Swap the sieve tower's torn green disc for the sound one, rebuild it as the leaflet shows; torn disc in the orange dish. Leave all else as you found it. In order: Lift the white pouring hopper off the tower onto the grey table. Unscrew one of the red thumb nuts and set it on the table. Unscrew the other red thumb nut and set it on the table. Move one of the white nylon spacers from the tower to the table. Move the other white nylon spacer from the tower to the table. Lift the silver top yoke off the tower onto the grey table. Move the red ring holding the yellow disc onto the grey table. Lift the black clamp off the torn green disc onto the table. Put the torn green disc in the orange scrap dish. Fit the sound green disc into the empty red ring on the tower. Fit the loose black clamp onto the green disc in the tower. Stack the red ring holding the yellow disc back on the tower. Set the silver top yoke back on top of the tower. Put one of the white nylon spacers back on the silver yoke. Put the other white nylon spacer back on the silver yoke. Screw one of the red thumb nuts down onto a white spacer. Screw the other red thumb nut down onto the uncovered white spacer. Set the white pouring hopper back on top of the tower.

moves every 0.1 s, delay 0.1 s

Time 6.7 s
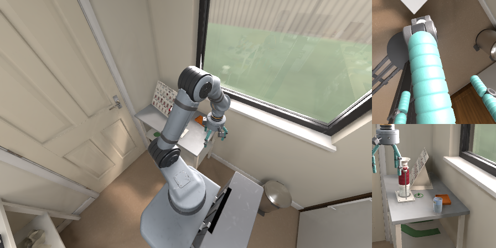C549 R539669364500600500560500580128e505555337

hold
B500495500
B500482500
B500466500
B500456500
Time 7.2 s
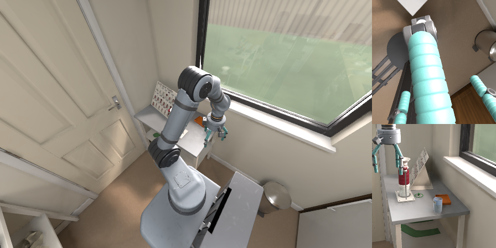C548 R540668364501600500560499580128e505555337

B500456500
B500464500
B500483500
B500498496
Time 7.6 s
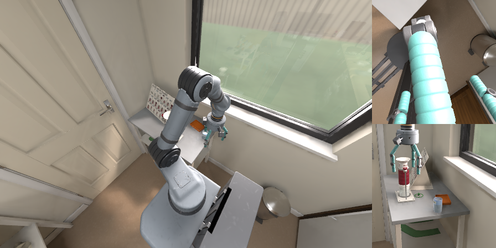C549 R539670363500600499560501580128e503555334

B500502485
B500502470
B500500455
B500500443
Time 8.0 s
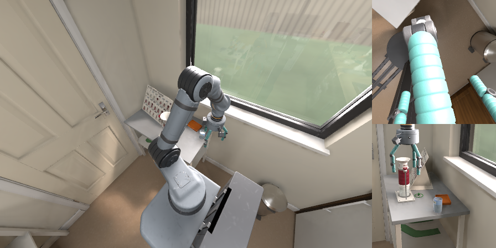C549 R539669364501600500560500580128e504555337

B500500435
B500500430
B500500428
B500500430
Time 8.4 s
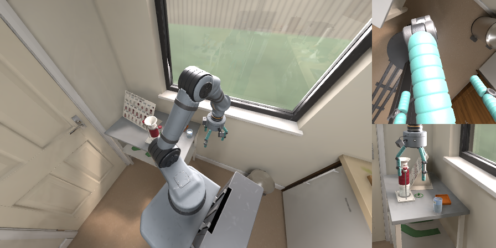C549 R539669364500600500560500580128e503555337

B500500437
B500500446
B500500457
B500500470
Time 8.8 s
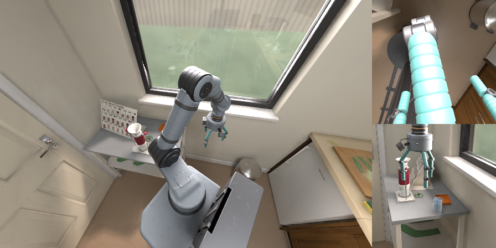C549 R539669364500600500560500580128e505555337

B500500485
hold
hold
hold
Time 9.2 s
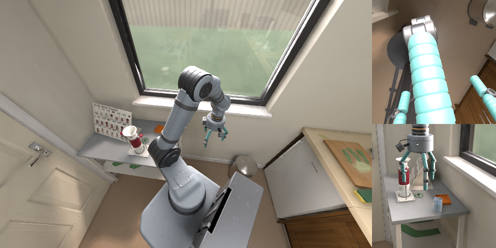C549 R539669364500600500560500580128e505555337

hold
hold
R484500503500498500490
R467499505500497500500
R454498507500496500500
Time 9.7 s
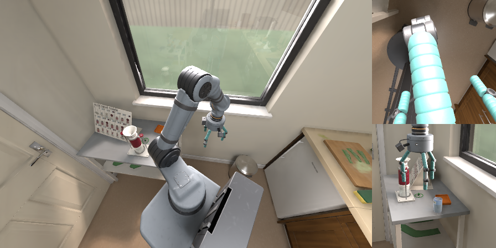C549 R536669364500600500559500580127e503555337

R449498509500495500500
R448498509500494500500
R448498509500494500500
R447498509500495501500
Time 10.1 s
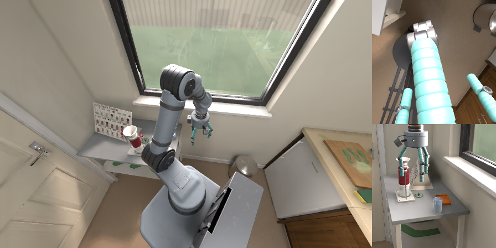C549 R516668368501600500553500585118e490552335

R446499508500495501500
R447499509500495501500
R448498509500494501500
R448498509500494501500
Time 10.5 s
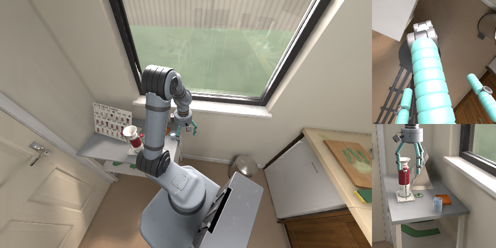C549 R493668373501600500547500588118e477552334

R448498509500495501500
R447498510500495501500
R447498509500495501500
R447499509501494501500
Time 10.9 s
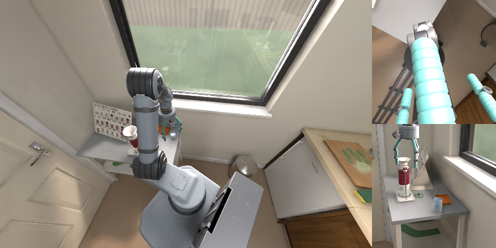C549 R466667378501600499538500592118e462554334

R448499509501494501500
R447498509500494501500
R448498510500495501500
R448498509501495501500
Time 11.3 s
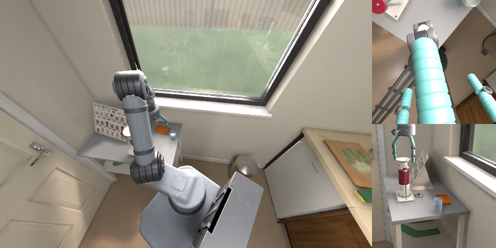C549 R443666382501600499530500595118e451557336

R448498509501494501500
R448498509500494501500
R448499510500495501500
R447499510500495501500
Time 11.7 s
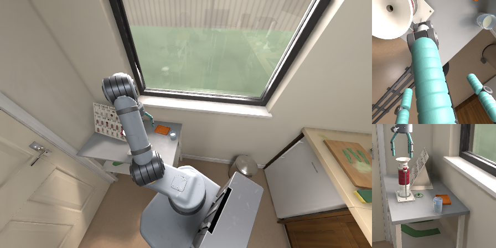C549 R420665386501600499522500597118e439563340

R449499509501495501500
R457498508501495502500
R467498506500496502500
R483499505
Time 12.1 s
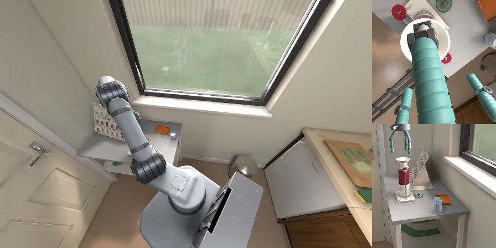C549 R400664390501600500515500599118e430572344

hold
R501500501501500501500
hold
hold
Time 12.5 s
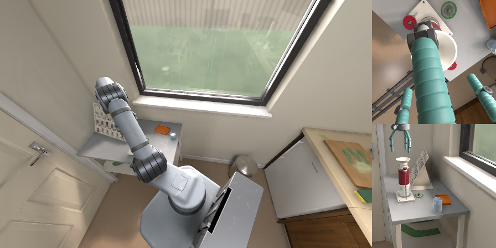C549 R397664391500600500514500599118e429572344

R500514502
R501527504
R501530503e494516505
R500526501
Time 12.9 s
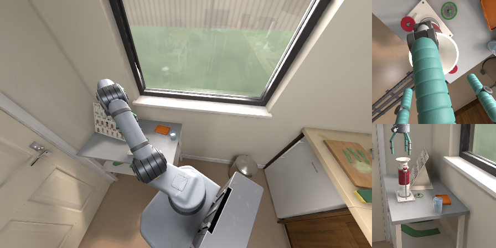C549 R397670392500600500514500599118e428575346

R499519499
R500513500500500500476
R501508501
R501505501
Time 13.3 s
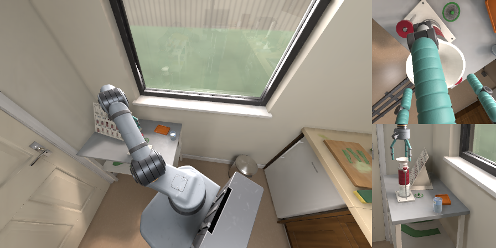C549 R397679392500600500514500599118e426580348

R500503500
hold
hold
hold
